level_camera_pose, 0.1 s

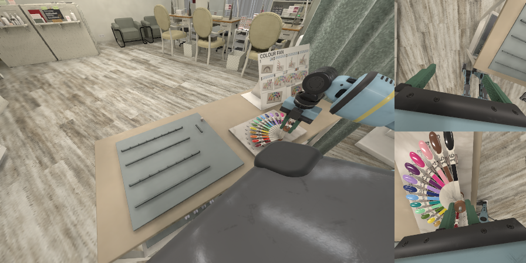R 380 398 391, 1 100 -1, 66 -1 -75, 24. L -403 185 -25, 0 100 0, 79 0 61, 110. Base. Head -37 47. Camera 486, 0 73 68, 100 0 0
R595600348501600499566499425024 L399546244500600500579500561110 B500500500 E500500

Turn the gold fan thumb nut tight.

R595600348501600499545498411000
